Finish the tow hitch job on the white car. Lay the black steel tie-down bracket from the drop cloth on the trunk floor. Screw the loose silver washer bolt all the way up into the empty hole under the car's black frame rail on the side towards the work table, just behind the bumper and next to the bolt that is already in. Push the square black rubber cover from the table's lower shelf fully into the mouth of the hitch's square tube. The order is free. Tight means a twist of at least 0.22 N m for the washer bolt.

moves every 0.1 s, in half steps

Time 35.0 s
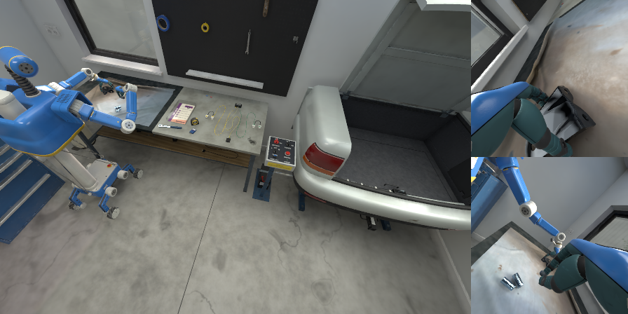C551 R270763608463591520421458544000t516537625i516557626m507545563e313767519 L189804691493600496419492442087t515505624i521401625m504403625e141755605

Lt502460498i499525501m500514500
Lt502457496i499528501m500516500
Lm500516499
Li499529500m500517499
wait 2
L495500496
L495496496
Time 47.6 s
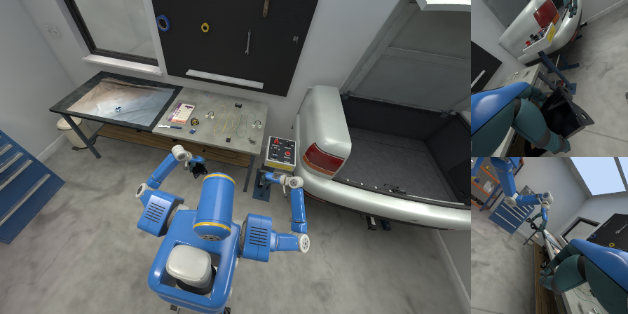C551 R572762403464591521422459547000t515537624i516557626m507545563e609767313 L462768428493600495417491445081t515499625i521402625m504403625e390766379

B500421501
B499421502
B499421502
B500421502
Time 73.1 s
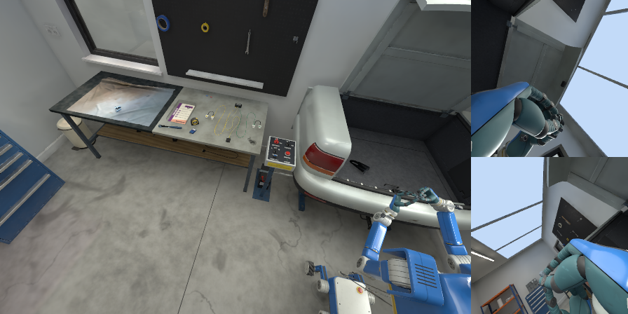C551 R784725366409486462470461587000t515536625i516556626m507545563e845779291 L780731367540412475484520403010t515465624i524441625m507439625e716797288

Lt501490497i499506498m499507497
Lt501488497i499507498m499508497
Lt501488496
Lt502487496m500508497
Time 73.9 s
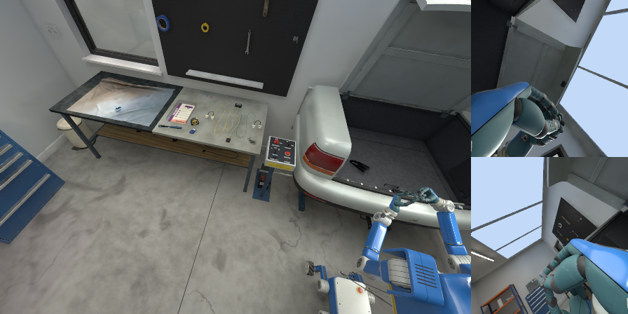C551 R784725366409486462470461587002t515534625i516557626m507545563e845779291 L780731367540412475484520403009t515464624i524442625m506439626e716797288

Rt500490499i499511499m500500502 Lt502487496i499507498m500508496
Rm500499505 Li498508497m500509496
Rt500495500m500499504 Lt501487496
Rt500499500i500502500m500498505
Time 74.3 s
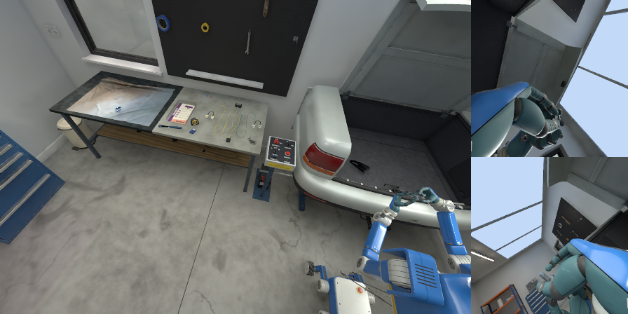C551 R784725366409486462470461587015t515525624i515568625m507544568e845779291 L780731367540412475483520403006t515463624i524443625m506442625e716797288

Rm500498504
Rm500499504
hold
Lt501489497i499506498m500505498
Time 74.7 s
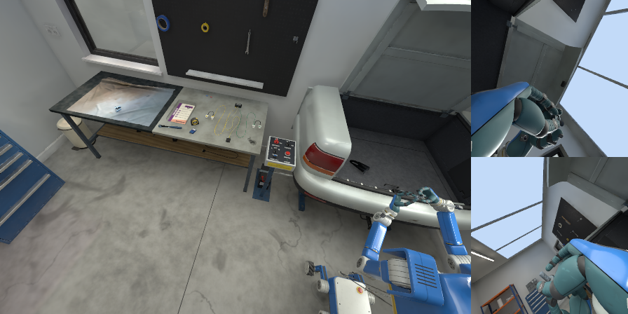C551 R784725366409486462470461587014t515526624i515568625m507542572e845779291 L780731367540412475483520403006t515463624i524443625m506442625e716797288

Rm500501502 Lt501490497
R502496499 Lt500491497i499505498
R513492500 Lt500493498i499504499m500504499
R534486505 Lt500494498m500503499
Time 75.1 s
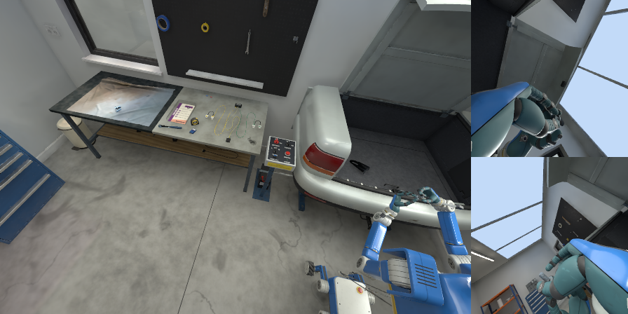C551 R786724367409486462470461587015t515526624i515568625m507543574e845778291 L780731367540412475483520403007t515463624i524443625m506441625e716797288

R554480509 Lt500495498i499503499
R570478510500502500500 Lt500496499m500502499
R571492498497506499500 Lt499497499i499502499
R559520480492514497500 Lt500495499
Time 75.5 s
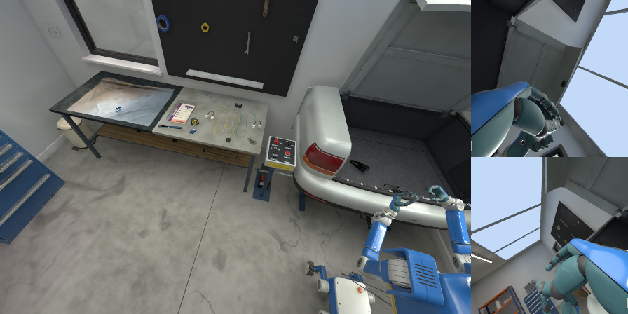C551 R799722368408486464472462588015t515526624i515568625m507543574e850775291 L780731367540412475483520403008t515464624i524443625m506441625e716797288

R539552454487522495500 L498496496t500494498i499503499m500503499
R523578435483528493500e528544372 Lt500493498
R514594424480532492500e522544351 Li499504499
R509600420480534492500e511538343 Lm500504498
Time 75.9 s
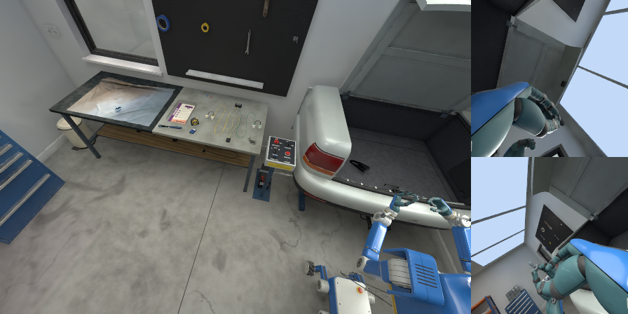C551 R804738357402487484488474596015t515526624i515568625m507543574e855782269 L780731367540412475483520403007t515464624i524443625m506441625e716797288

R507600420480534492500e498530343
R507602420480534492500e488518341
R506600421479534493500
R507600420479534493500 Lt500494498m500503499
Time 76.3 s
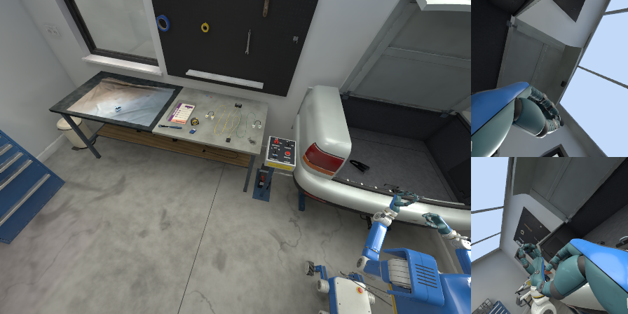C551 R805757343401492508510487599015t515526624i515568625m507543574e853786239 L780731367540412475483520403007t515464624i524443625m506442625e716797288

R506598423480534492500
R506596426480532492500
R504584436483528493500
R502560450487520495500
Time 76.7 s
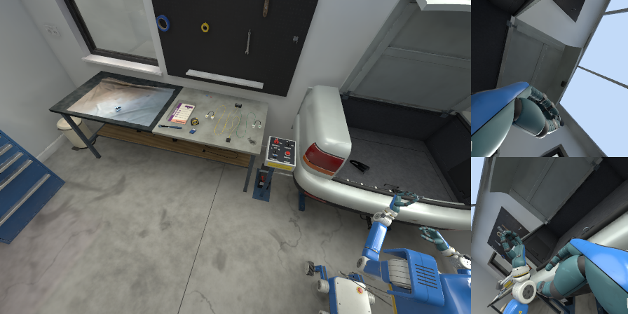C551 R807775331404498529529498596015t515526624i515568625m507543574e845784214 L780731367540412475483520403007t515464624i524443625m506441625e716797288

R501534470494512496500
R500516487
hold
hold
hold
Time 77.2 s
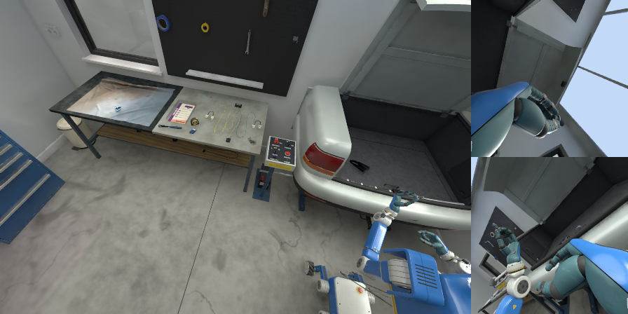C551 R807778329405500532532499595015t515526624i515568625m507543574e841783208 L780731367540412475483520403007t515464624i524443625m506441625e716797288

Lt500493498
Rt500496501i500505501m499501505
Rt500485502i500518502m499503520
Rt500472501i501529501m497524542
Rt500468498i504527498m496555544
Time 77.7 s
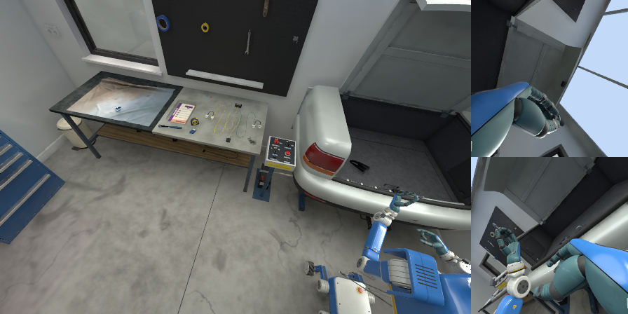C551 R807778329405500532532500595041t515511627i515586628m505547598e841783208 L780731367540412475483520403007t515464624i524443625m506441625e716797288

Rt500476497i506520497m499553528
Rm501538508
Rm501517500
hold
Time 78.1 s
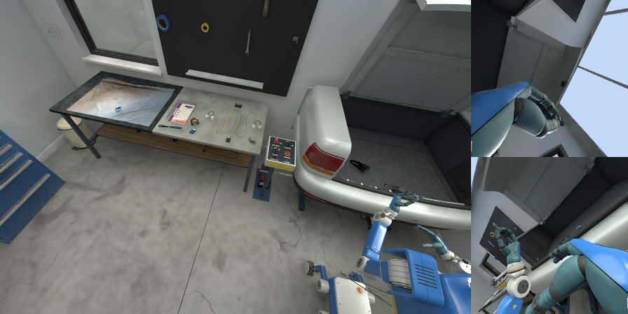C551 R807778329405500532532499595096t515488623i521605624m504603626e841783208 L780731367540412475483520403007t515464624i524443625m506441625e716797288

hold
hold
hold
L497502508493498504500
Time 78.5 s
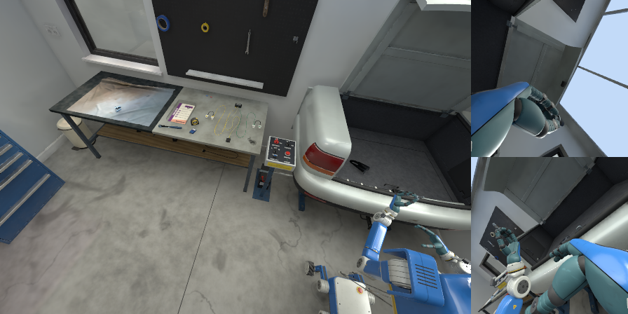C551 R807778329405500532532499595096t515488623i521606624m504606625e841783208 L780731367540412475484520403007t515464624i524443625m506441625e716797288

L496508520487496509500
L495518540473490518500
L494528555464486522500
L490536561455482527500
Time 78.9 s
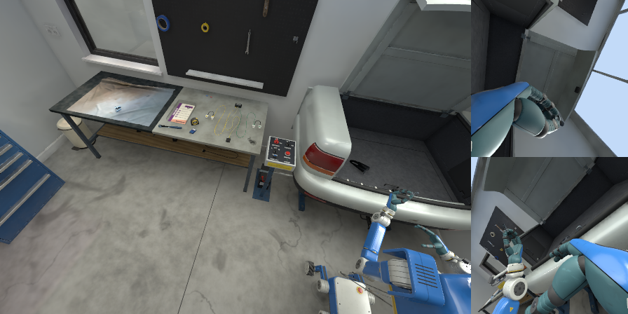C551 R807778329405500532532499595096t515488623i521606624m504606625e841783208 L780736376551414494489500401007t515464624i524443625m506441625e714798287

L487542560453482528500
L483546555453482528500
L478552551453482528500
L472556543453482526500
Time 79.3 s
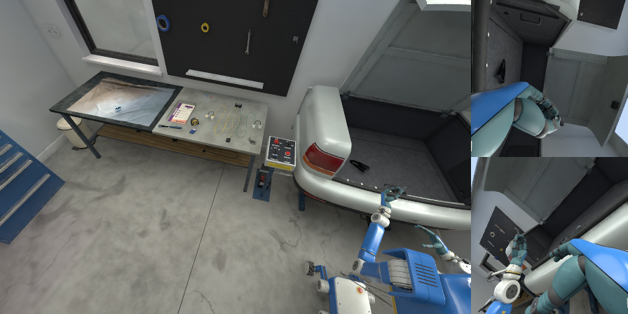C551 R807778329405500532532499595096t515488623i521606624m504606625e841783208 L778746388564428525503470405007t515464624i524443625m506441625e710799285

L467560537451482527500e449504510
L459564529450480525500e434502519
L448568526452478524500e427498528
L438566524458472514500e443496520
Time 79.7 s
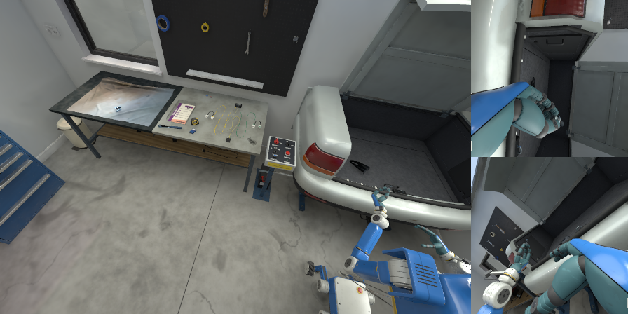C551 R807778329405500532532500595096t515488623i521606624m504606625e841783208 L770759395569451554522444420007t515464624i524443625m506441625e699799288

L427562525467466505500e461496511
L415550527479458493500e480500496
L407540524490454485500e492502488
L402520518505454478500e495504485
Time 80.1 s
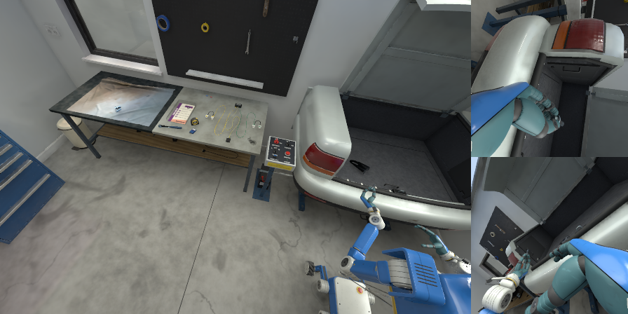C551 R807778329405500532532499595096t515488623i521606624m504606625e841783208 L753769400549456575538433436007t515464624i524443625m506441625e693799288

L402504509516456474500e488502490
L406486500527462473500e479498497
L417474490535468471500e473496504
L425472479542474472500e475496499
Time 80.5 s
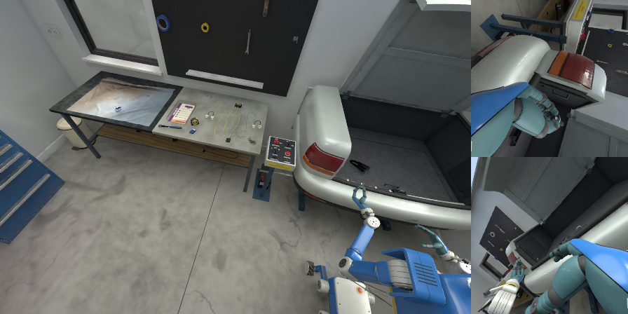C551 R807778329405500532532499595096t515488623i521606624m504606625e841783208 L736766400522437574542437434007t515464624i524443625m506441625e690799287

R496498497 L429476468547480472500
R484502499 L430490454550486475500
R465508497 L433504442551492477500
R433516500 L439514432553500480500
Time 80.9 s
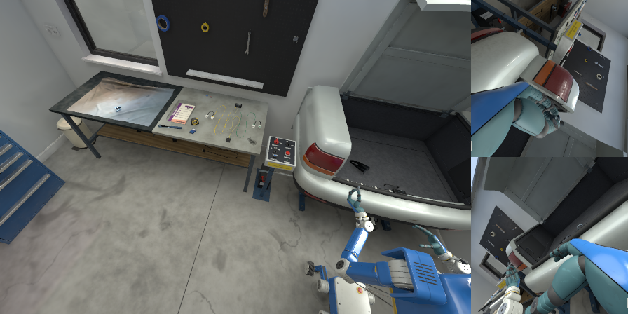C551 R803780329405500532532499595096t515488623i521606624m504606625e840783208 L722764391505414551540454420007t515464624i524443625m506441625e684798285

R408524499e479512502 L449518429554510482500t499494498
R388530500e472518507 L459530431553520485500
R381532499e466520508 L468544436550526489500
R379534500e457524512 L476562443547532490500
